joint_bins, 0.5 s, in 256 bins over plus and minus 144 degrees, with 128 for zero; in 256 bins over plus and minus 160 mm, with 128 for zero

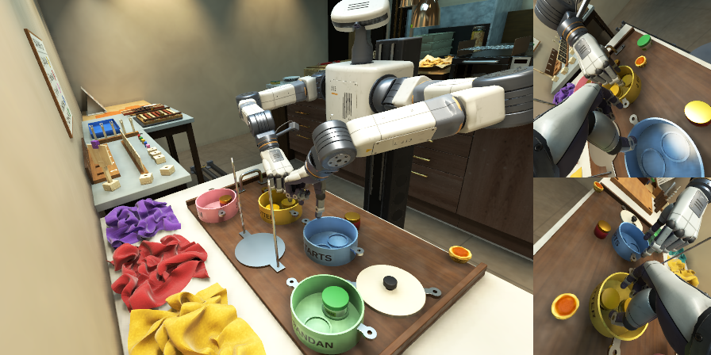R joints 85 4 -88 85 92 -55 -11, 467 186 71, 0 0 -100, 0 100 0, 29, tips 15 16 124, 15 77 125, 7 43 74, -10 41 65, -21 39 59. L joints -54 108 47 99 135 -65 -75, 472 335 105, 3 -1 -100, -8 100 -1, 38, tips 15 -10 124, 15 -83 126, 6 -43 74, -10 -40 66, -21 -39 60. Torso joints 592. Base. Camera 768 867 488, -31 -85 -43, -92 38 -10

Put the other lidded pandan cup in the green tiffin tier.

129 131 132 120 135 122 115 78 128 128 128 128 128 128 128 128 128 128 127 128 128 128 128 129 134 126 142 129 137 123 101 128 128 128 128 128 128 128 128 128 128 128 128 128 128 128 128 128 128 128
